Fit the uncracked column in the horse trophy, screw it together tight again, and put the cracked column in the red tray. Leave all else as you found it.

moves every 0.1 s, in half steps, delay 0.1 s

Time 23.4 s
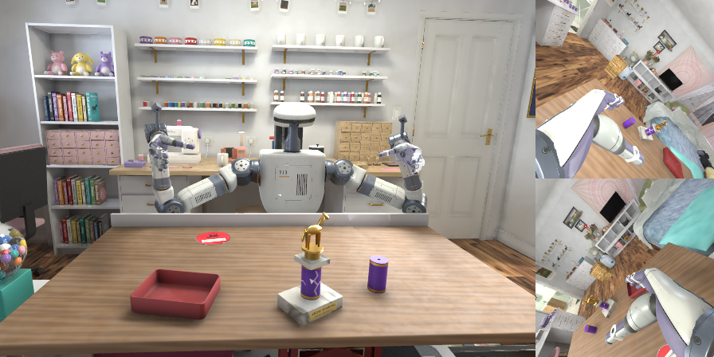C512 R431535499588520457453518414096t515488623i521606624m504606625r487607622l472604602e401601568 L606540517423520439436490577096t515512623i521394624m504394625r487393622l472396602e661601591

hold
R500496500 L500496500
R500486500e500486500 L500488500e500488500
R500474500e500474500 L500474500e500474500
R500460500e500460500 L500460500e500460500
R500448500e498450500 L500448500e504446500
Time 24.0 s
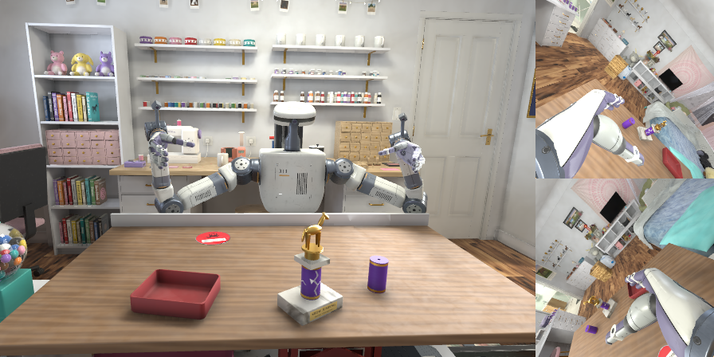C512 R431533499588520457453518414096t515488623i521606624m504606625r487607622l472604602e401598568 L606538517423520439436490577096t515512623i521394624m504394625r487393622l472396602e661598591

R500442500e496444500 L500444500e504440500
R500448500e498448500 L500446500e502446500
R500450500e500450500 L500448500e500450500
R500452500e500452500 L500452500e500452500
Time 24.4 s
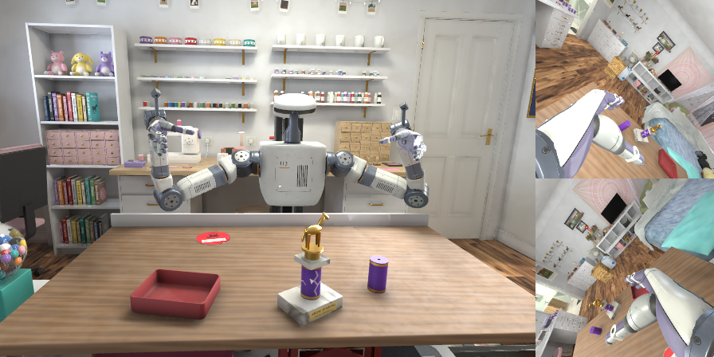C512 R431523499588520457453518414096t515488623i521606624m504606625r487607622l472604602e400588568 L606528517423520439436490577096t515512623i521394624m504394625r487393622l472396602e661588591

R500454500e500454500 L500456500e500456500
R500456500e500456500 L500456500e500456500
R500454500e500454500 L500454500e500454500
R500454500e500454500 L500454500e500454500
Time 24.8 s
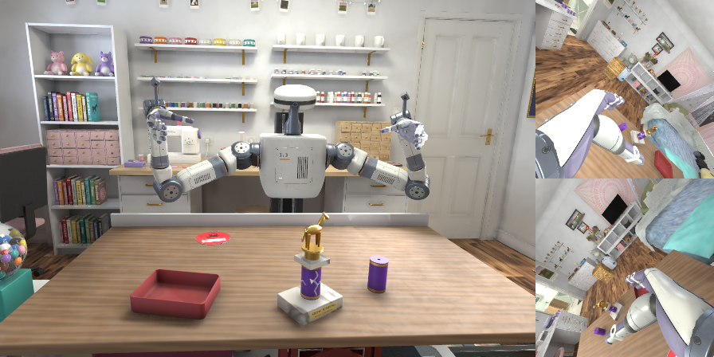C512 R431514499588520457453518414096t515488623i521606624m504606625r487607622l472604602e400579568 L606519517423520439436490577096t515512623i521394624m504394625r487393622l472396602e661579591

R500454500e500454500 L500454500e500454500
R500458500e502458500 L500458500e498458500
R500456500e502456500 L500456500e498456500
R500452500e502454500 L500452500e498454500
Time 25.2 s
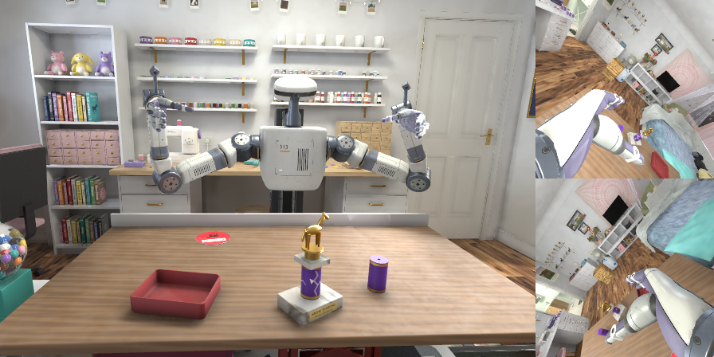C512 R431505499588520457453518414096t515488623i521606624m504606625r487607622l472604602e400571568 L606510517423520439436490577096t515512623i521394624m504394625r487393622l472396602e661570591

R500454500e502454500 L500454500e498456500
R500462500e504462502 L500462500e494466500
R500476500e504476502 L500476500e496478500
hold
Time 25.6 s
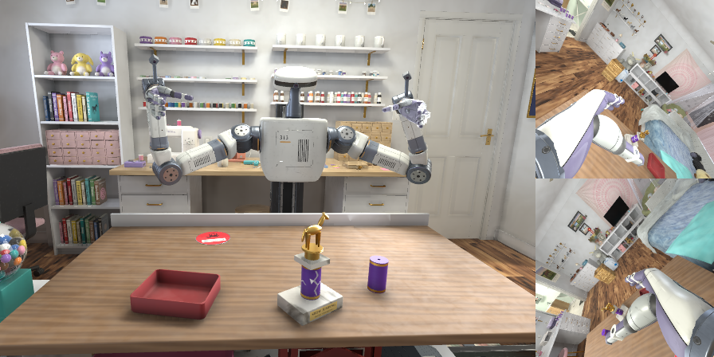C512 R431497499588520457453518414096t515488623i521606624m504606625r487607622l472604602e401562568 L606502517423520439436490577096t515512623i521394624m504394625r487393622l472396602e661562591

hold
hold
hold
hold
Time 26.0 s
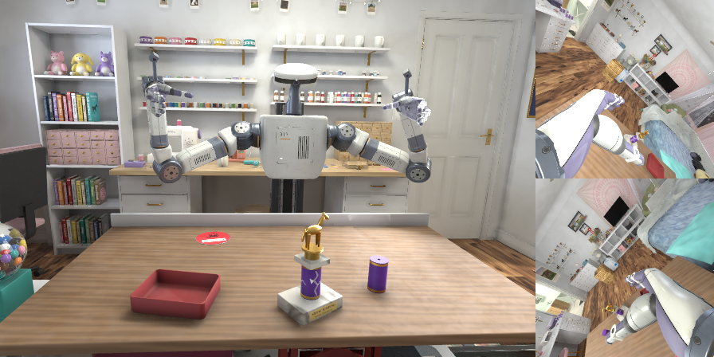C512 R431495499588520457453518414096t515488623i521606624m504606625r487607622l472604602e401561568 L606501517423520439436490577096t515512623i521394624m504394625r487393622l472396602e660561591

B500495500
B500485500
B500470500
B500456500
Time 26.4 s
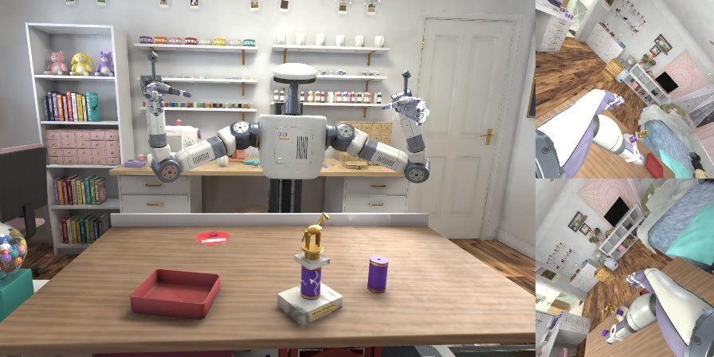C512 R428495498588520457453518414096t515488623i521606624m504606625r487607622l472604602e399561568 L604501517423520439436490577096t515512623i521394624m504394625r487393622l472396602e658561591

B500445500
B500439500
B499436500
B499437500
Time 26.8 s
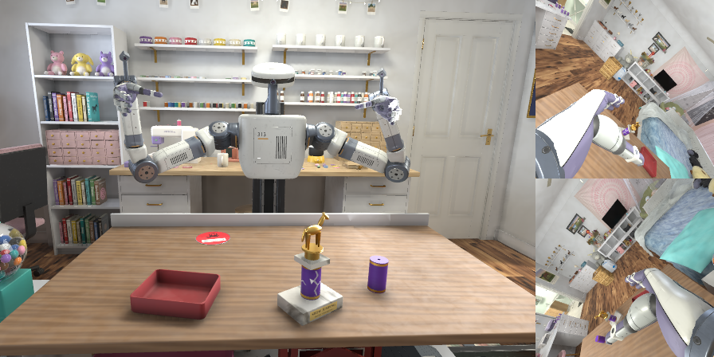C512 R404495497588520457453518414096t515488623i521606624m504606625r487607622l472604602e378561567 L580500515423520439436490577096t515512623i521394624m504394625r487393622l472396602e637561590

B500441500
B500448500
B500460500
B500472500
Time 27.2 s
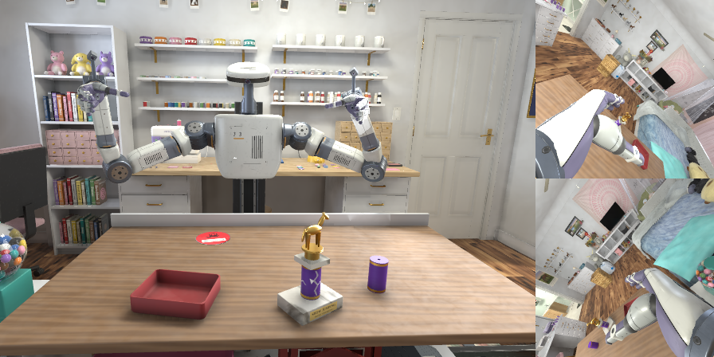C512 R380496496588520457453519414096t515488623i521606624m504606625r487607622l472604602e353561566 L556500514423521439436490577096t515512623i521394624m504394625r487393622l472396602e613561589

B500487500
hold
hold
hold
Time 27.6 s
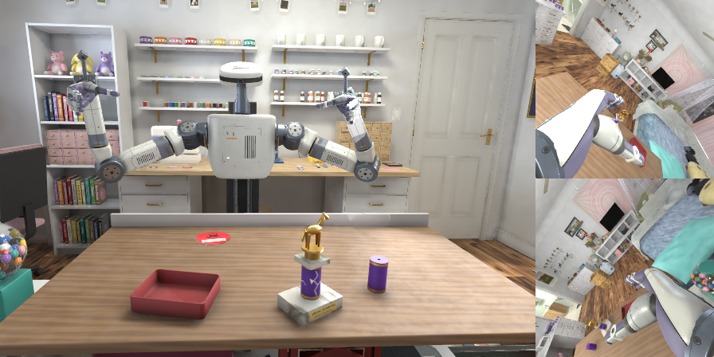C512 R375495496588520457453518414096t515488623i521606624m504606625r487607622l472604602e346561565 L551500514423520439436490577096t515512623i521394624m504394625r487393622l472396602e605561588

hold
hold
hold
hold
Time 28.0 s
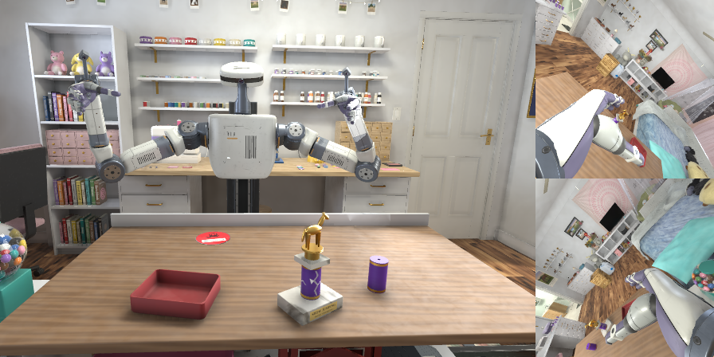C512 R376495496588520457453518414096t515488623i521606624m504606625r487607622l472604602e346561565 L551500514423520439436490577096t515512623i521394624m504394625r487393622l472396602e606561588

L496524478502500498500t500497501i500503501m500504500r500504500l500502501
L490546454504500494500t500489501i500512501m500512500r500512500l500509505
L485572428504498492500t500488501m500512500r500512500l500508504
L485582416504498490500i500508500m500505500r500506500l500505502
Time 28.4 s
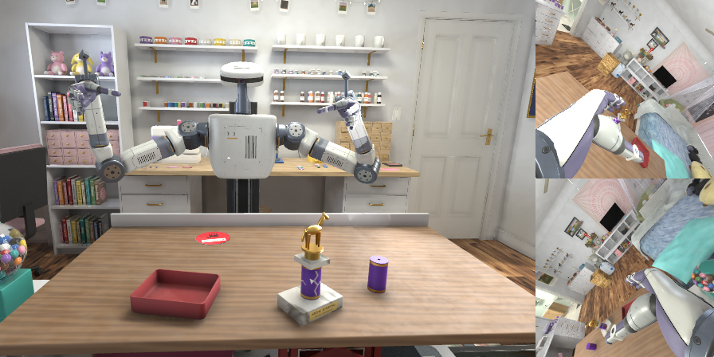C512 R376495496588520457453518414096t515488623i521606624m504606625r487607622l472604602e346561565 L550506509424523439436491576089t515505625i521403626m504401625r488401622l472400605e605562588

L483588412506498488500t500490501i500503500m500502500r500505500l501504502
L483588412506498488500t500497500i500502500m500504500
L481588412506498488500t500488501i500506501
L481590412506498490500t500502499i500501500m500503500
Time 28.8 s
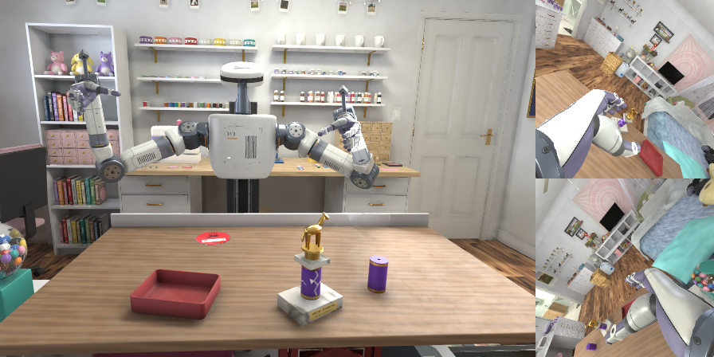C512 R376495496588520457453518414096t515488623i521606624m504606625r487607622l472604602e346561565 L547523492426531440435493576073t515496625i521408626m504407625r488408622l473407608e602567585

L483590410506498490500
L483588412506498490500
L483590410506498488500
L481588412506498488500
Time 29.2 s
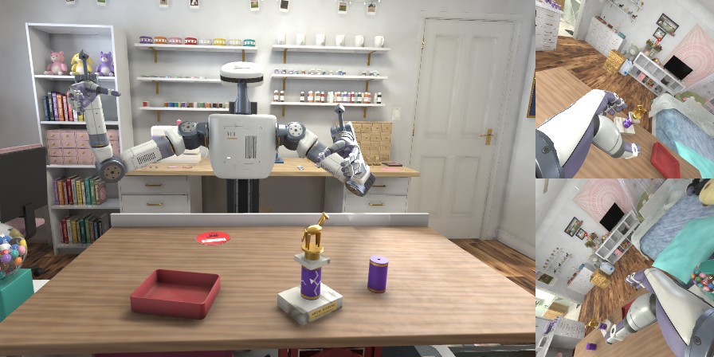C512 R376495496588520457453518414096t515488623i521606624m504606625r487607622l472604602e346561565 L544540475429538441434494575074t515497624i521409626m504409625r488408622l473407608e595574578

L481588412506498488500
L481588412506498490500
L483588412506498490500
L483590410506496490500
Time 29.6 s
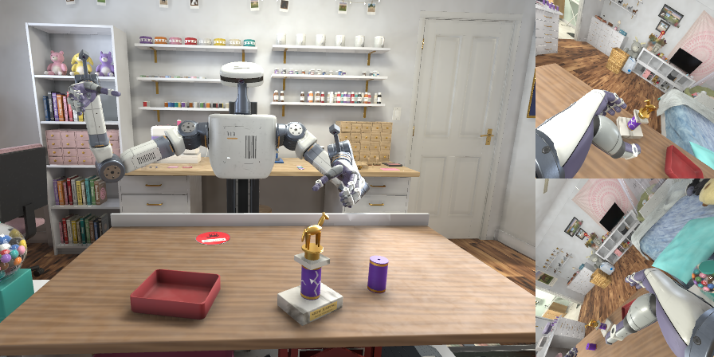C512 R376495496588520457453518414096t515488623i521606624m504606625r487607622l472604602e346561565 L540557459432545442433496574074t515498624i521409626m504409625r488408622l473407608e587579570

L483588410506496488500
L483588412506498488500e450506452
L483586412506498488500e448500450
L485586412506498490500e444496448
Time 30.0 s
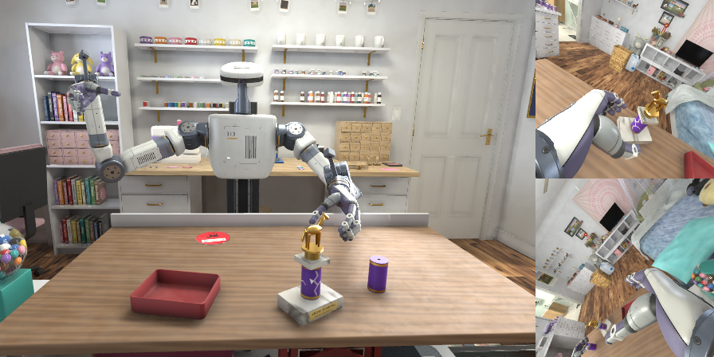C512 R376495496588520457453518414096t515488623i521606624m504606625r487607622l472604602e346561565 L537575442437553443432498574074t515498624i521409626m504409625r488408622l473407608e577582561

L485578420504496490500e442494450
L486566434504498492500
L492540460
hold
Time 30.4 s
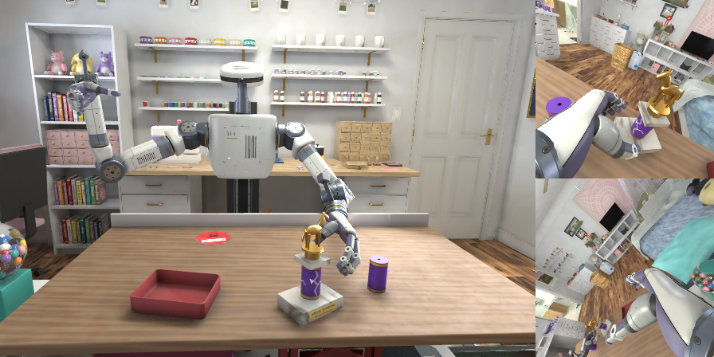C512 R376495496588520457453518414096t515488623i521606624m504606625r487607622l472604602e346561565 L534589428441559445432500573074t515498624i521409626m504409625r488408622l473407608e567581552

L502502498500498500500
hold
hold
hold
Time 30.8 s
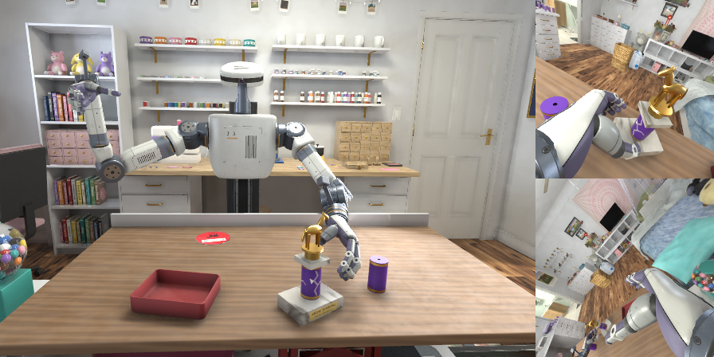C512 R376495496588520457453518414096t515488623i521606624m504606625r487607622l472604602e346561565 L534590427441559444431500573074t515498624i521409626m504409625r488408622l473407608e565580550

L482508482t500487500i500511500m500512500r500512500l500510502
L464514466
L450520452t500487500i500510500m500512500r500512500l500514501
L452518454t500490500i500511500m500512500r500512500l500511500
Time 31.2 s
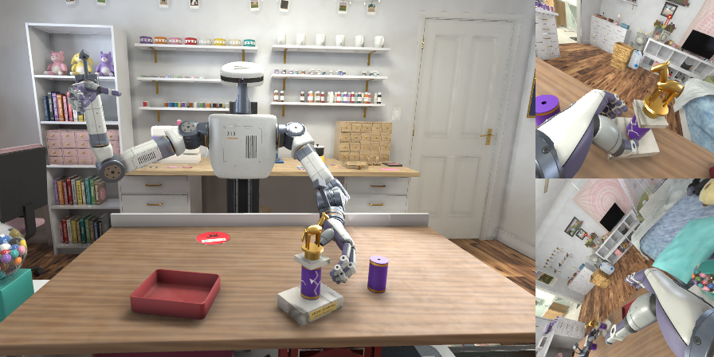C512 R376495496588520457453518414096t515488623i521606624m504606625r487607622l472604602e346561565 L530591423441559444431500573054t515487624i521418626m504419625r488418622l473416610e562580548

L470512470t500491500i500512500m500512500r500512500l500510499
L488504488t500491500i500511500m500505500r500505500l500503500
Lt500502500i500502499r500505500l500505500
L498500500t501489498i500505498m500503498l500504500
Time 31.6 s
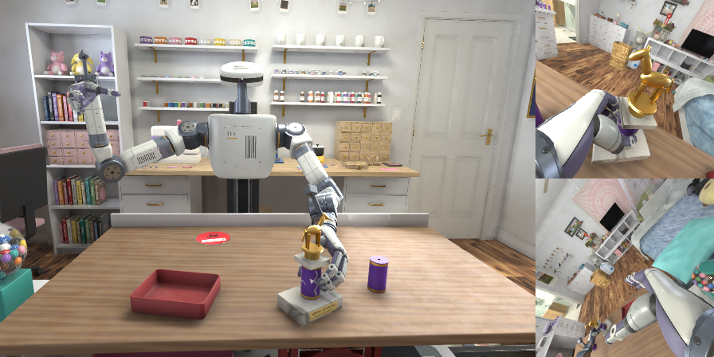C512 R376495496588520457453518414096t515488623i521606624m504606625r487607622l472604602e346561565 L525593418441559444431500573039t515482625i521427626m504427626r488429622l473426609e554578543

Lt502477495i500511497m500506498
Lt503469491i499516496m500508497
hold
Lt503470491i499518496m501511497r500503500l500503500
Lr500505499
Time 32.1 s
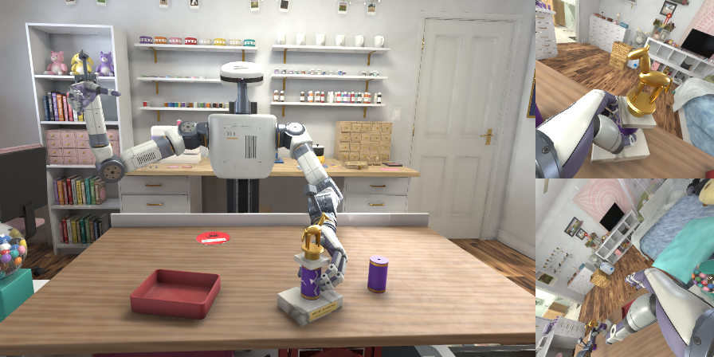C512 R376495496588520457453518414096t515488623i521606624m504606625r487607622l472604602e346561565 L524594418441559445431500573037t515479624i521427625m504427625r487432622l473432609e554578543

Ll500502500
Lr500505498
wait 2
L500494508
L500488516
L498488532t503471491r501503499
L498488546
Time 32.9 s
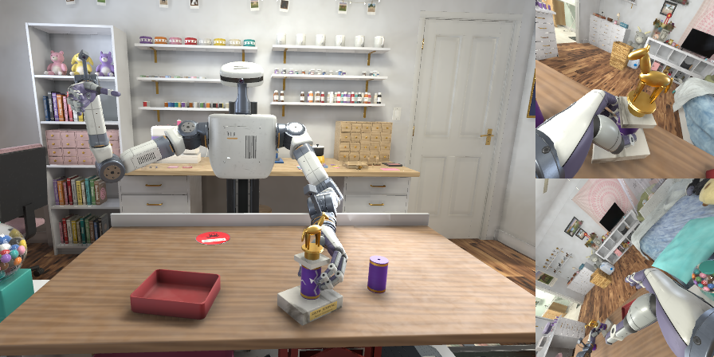C512 R376496495588520457453519414096t515488623i521606624m504606625r487607622l472604602e346561565 L524593418441559445431500573037t515479624i521428626m504428625r487433621l473433609e555578544

L498490554t503473492i499517496
L498490554
L498490554m500510497e530522536
L500500502500500500500t504473492i500516496r500502500
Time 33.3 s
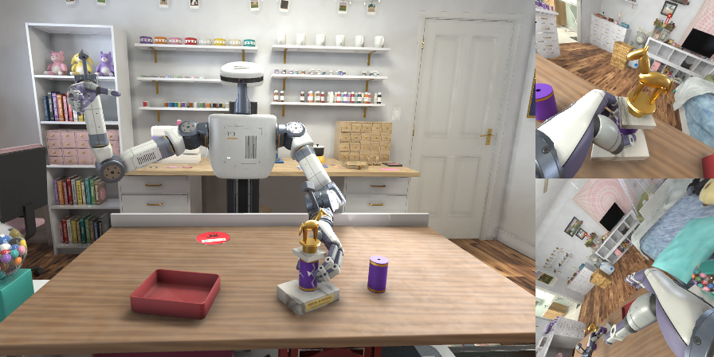C512 R376495496588520457453518414096t515488623i521606624m504606625r487607622l472604602e346561565 L524593426442559444431500572037t514480624i521428626m504428625r487433621l473433609e559583549

hold
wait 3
L500498502
Le512490498
Le520484496
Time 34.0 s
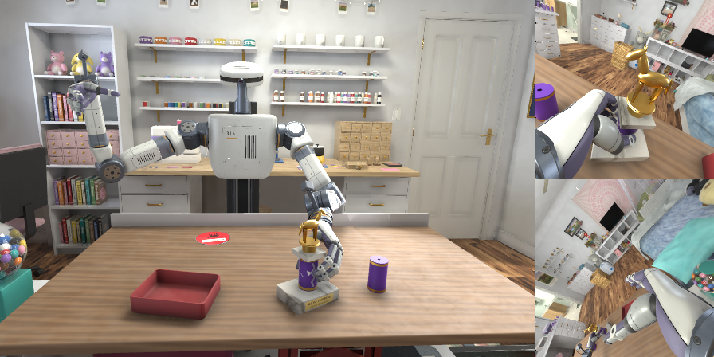C512 R375496496588520457453518414096t515488623i521606624m504606625r487607622l472604602e346561565 L524593426442559444431500572037t514480624i521428626m504428625r487433621l473433609e559583549

L502498500t504474493r501503499e496502500
Le486510502
hold
Le516486496
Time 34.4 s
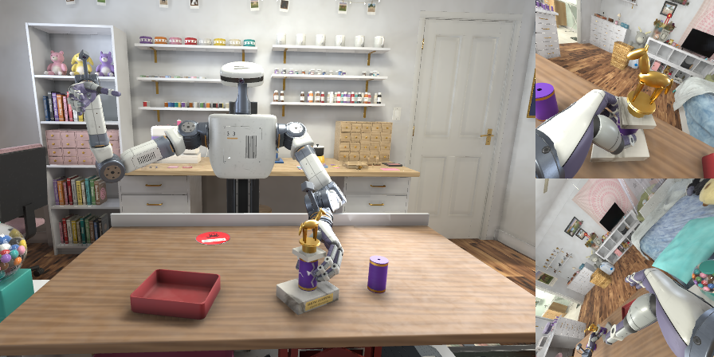C512 R376495496588520457453518414096t515488623i521606624m504606625r487607622l472604602e346561565 L524593427442559445431500572037t515480624i521428626m504428625r488434621l473433609e559583549

Le534472494
Lt504474493i499515496m500509498r500501500e544460490
Le542458490
Le538456490
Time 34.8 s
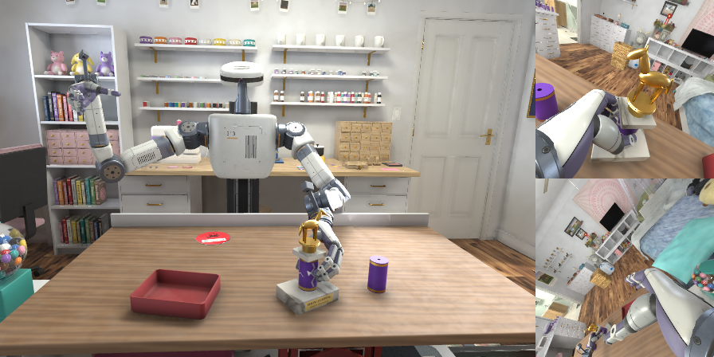C512 R376495496588520457453518414096t515488623i521606624m504606625r487607622l472604602e346561565 L524593426442559444431500572037t515480624i521428626m504428625r488434621l473433609e563579548

Le536454490
Le532452488
Le526456490
Lt504475493
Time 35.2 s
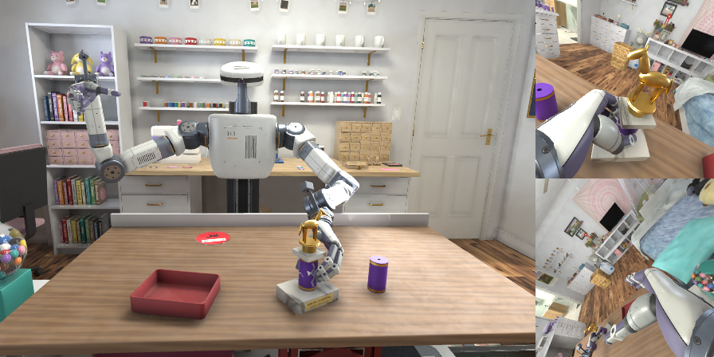C512 R376495496588520457453518414096t515488623i521606624m504606625r487607622l472604602e346561565 L524593426442559444431500572037t515480624i521428626m504428625r488434621l473433609e570571547

hold
hold
L500492506
L500488512
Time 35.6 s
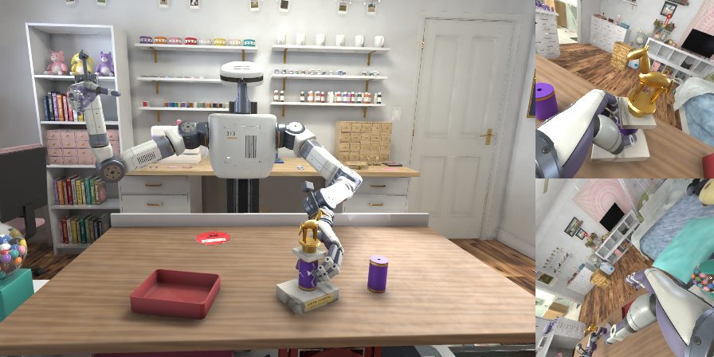C512 R376495496588520457453518414096t515488623i521606624m504606625r487607622l472604602e346561565 L524593426442559444431500572037t515480624i521428626m504428625r488434621l473433609e572568546

L498486526
L498488538500500500500
L498488546
L500486548
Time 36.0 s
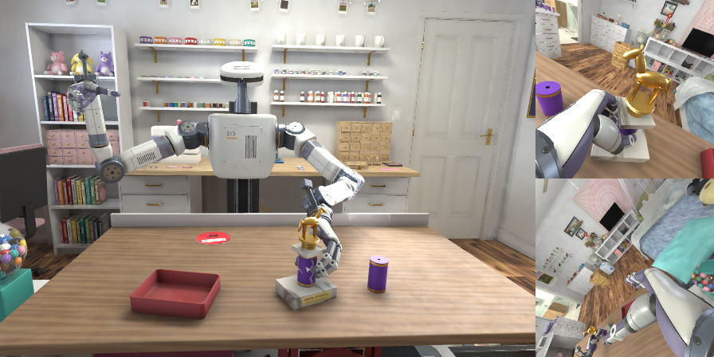C512 R376495495588520457453519414096t515488623i521606624m504606625r487607622l472604602e346561565 L524593431442560445431500572037t514480624i521428626m503428626r488433621l473433609e574568548

L500486546e530502526
L498488544e528500522
L498496534e518502516
L498504522e510506512
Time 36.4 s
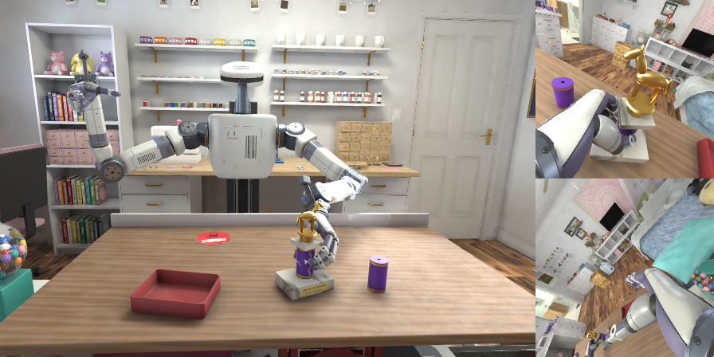C512 R376495495588520457453518414096t515488623i521606624m504606625r487607622l472604602e346561565 L523592439442560445431500572037t514480624i520428626m503428626r488433621l473433609e579570553

L500502510e504502506
Le502500502
hold
hold
L500500502t504481496i500511498m501507498
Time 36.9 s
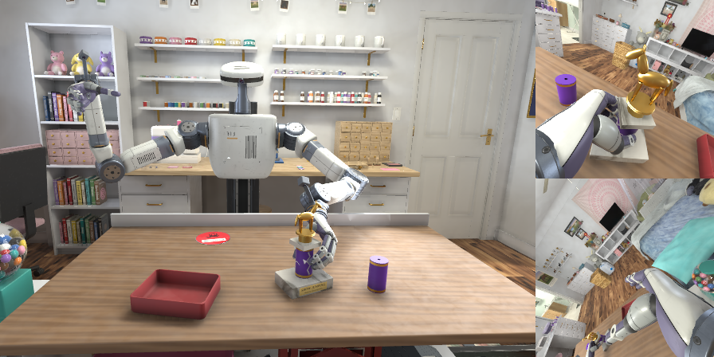C512 R376495496588520457453518414096t515488623i521606624m504606625r487607622l472604602e346561565 L523593441442560445431500572037t514480624i521428626m504428626r488433621l473433609e580571555

L500498502t501493499i500504499m500502499r500501500
Lt500501500i500499500m500499500r500499500l500499500
Lt500503500i500497500m500497500r500496500l500496500
Lt500505500i500495500m500495500r500494500l500494500
Lt501508500i500491500m500491500r500488500l500486500
Lt501505500i500494500m500494500r500489500l500488500
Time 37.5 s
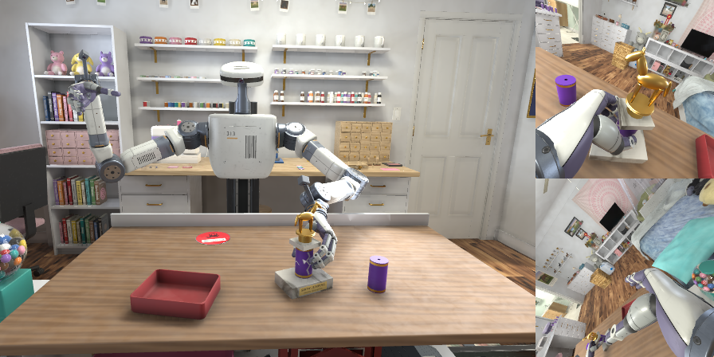C512 R376495496588520457453518414096t515488623i521606624m504606625r487607622l472604602e346561565 L523592441442559444431500572044t514483624i521425626m504425626r487430621l473429609e580570555

Lt501502500i500497500l500492500
Li500501500m501500500l500497500
L500504500t500499500
L500504500
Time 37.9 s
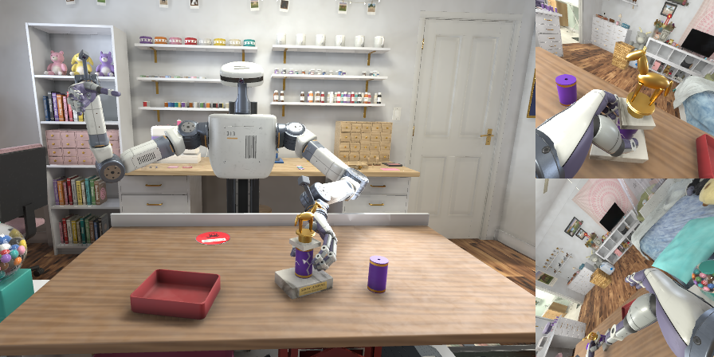C512 R376495496588520457453518414096t515488623i521606624m504606625r487607622l472604602e346561565 L523593441442559444431500572054t515488624i521419626m504419626r487419621l472418609e580571555

hold
hold
hold
R530502492500496502500t500511501i500489501m500488500r500488500l500491504 L518494516t500510500i500490500m500491500r500490500l500490499
R560506482500494506500 L538484532
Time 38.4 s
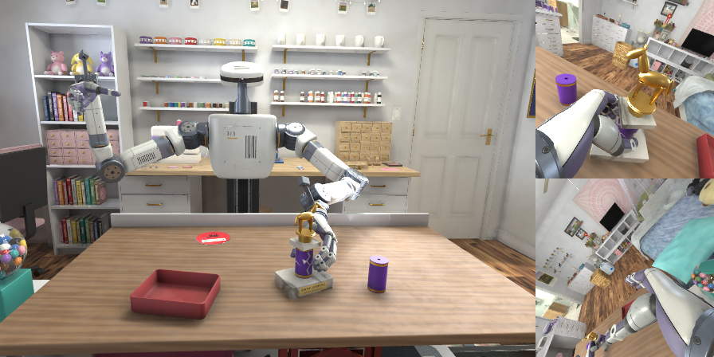C512 R376495496588520457453518414096t515488623i521606624m504606625r487607622l472604602e346561565 L523593441442559444431500572053t515487624i521420626m504419626r487419621l472417609e580571555

R594510475498490508500t500512501i500488501m500488500r500489500l500493504 L552468542502500496500t500508500
R610510471498488510500t500505500i500496500m500495500l500496502e520496464 L550450540504502490500e552456528
R616512469498486510500t500504500m500499500r500497500e526494454 L530426526510504480500e536438500
R616512467498486510500t500513501i500494500m500497500e532492448 L512404508514506470500e514428472
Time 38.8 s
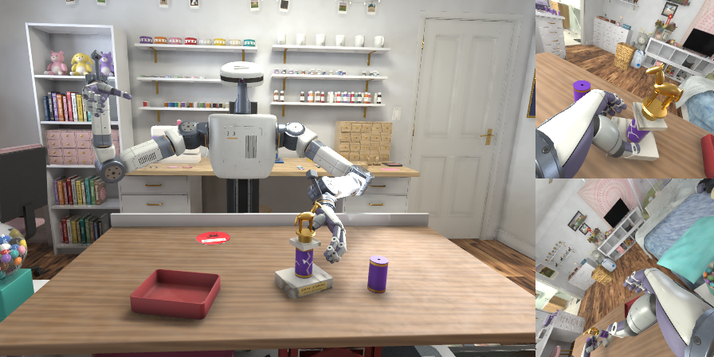C512 R391497492589524461457516411077t515501624i521592626m504593625r488594622l472596607e348560562 L531588448443561445431501572071t515496624i521410626m504410626r487410621l473409609e588567560

R616514467498486510500t500504500i500499500m500499500e534490446 L498390496516506464500e494426452
R616512467498486510500t500498500e540490442 L494390494518506460500e482424446
R616514469498488512500e546490442 L496392494518506460500e476426444
R614516467498488512500e552492442 L496396490518506462500e468424446
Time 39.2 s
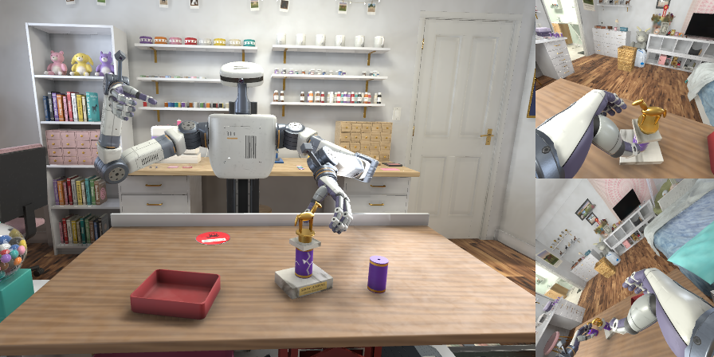C512 R413500486591530470465512407069t515507625i521590626m504591625r488592622l472594607e354558551 L533570449457577454435508575072t515497624i521410626m504410626r487409621l473409609e589553554

R612526465498486512500e554500446 L498408476518506462500
R608538461498486510500e556508454 L498426458518506462500
R598554459498486510500e554518464 L502456434516506462500
R592566457498486510500 L505474416516506462500
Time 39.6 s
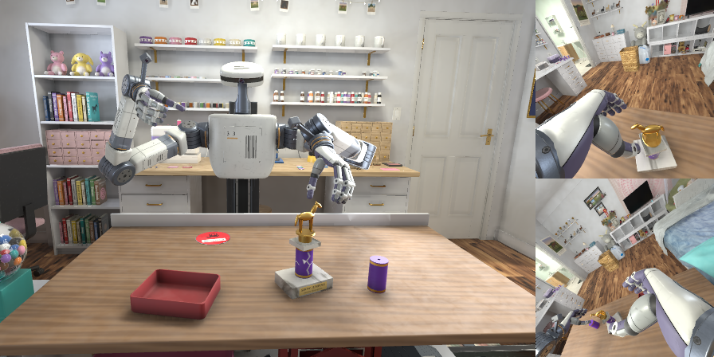C512 R434504480590536477472508404074t515502625i521591626m504592625r488592622l472594607e365558541 L533553445476591465441515579072t515497624i521410626m504410626r487409621l473409609e581540543

R582576457498486510500 L507492416514506466500
R576582455498486510500 L505496428510504472500
R572586457498488512500 L504500456506502482500
R572588457498488512500
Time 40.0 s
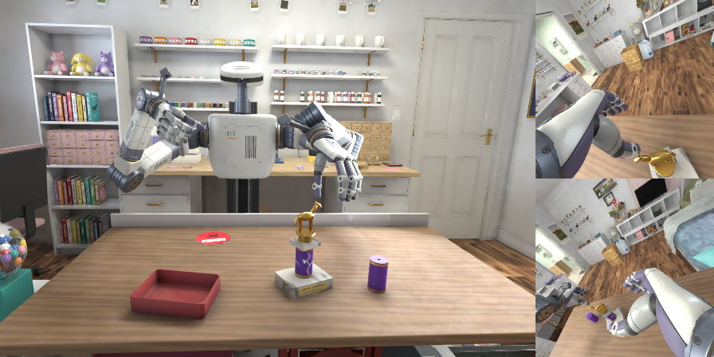C512 R451518472589542485481505402074t515502625i521591626m504592625r488592622l472594607e373563537 L535549431496597476448519583072t515497624i521410626m504410626r487409621l473409609e566531533

R572586457498488510500e546532490 L504502496
R572588455498488510500e550530490
R572588455498488510500e552526488
R570588455498488510500e550520488
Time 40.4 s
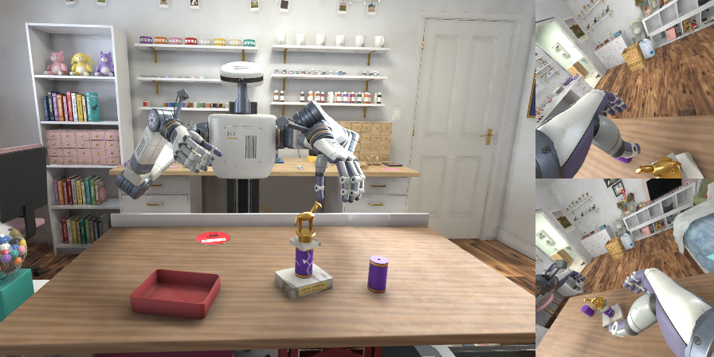C512 R465535464587548492489503401074t515502625i521591626m504592625r488592622l472594607e382569535 L536549429499597477449520583072t515497624i521410626m504410626r487409621l473409609e563530531

R572588457498486510500e552516486
R572588455498488512500e556512486
R572588455498488512500
R570586456498488510500
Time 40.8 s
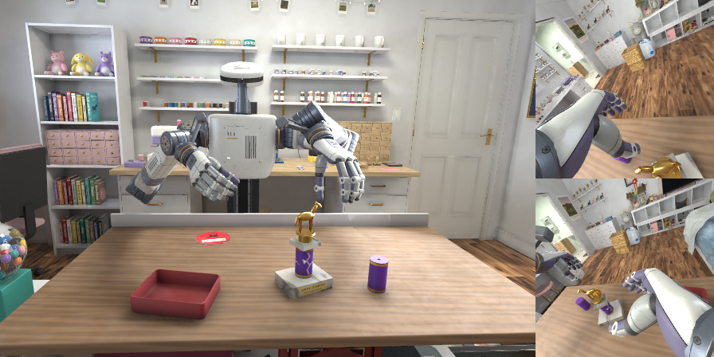C512 R478552455584555499498501400074t515502625i521591626m504592625r488592622l472594607e392572533 L536550429499597476449520583072t515497624i521410626m504410626r487409621l473409609e563530531

R570586456498488510500
R572588455498488510500 L498500500
R572586455498488512500
R572588457498488512500
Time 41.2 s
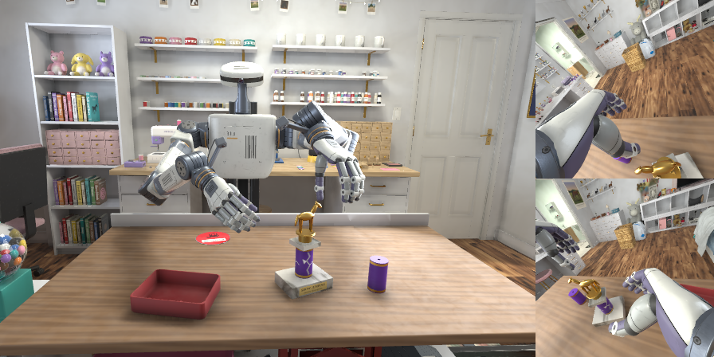C512 R491569447580560506507500400074t515502625i521591626m504592625r488592622l472594607e404572530 L535550429499597476449520583072t515497624i521410626m504410626r487409621l473409609e563530531

R572582463498490510500
R568576470498492508500
R564566482
R554554494500498502500
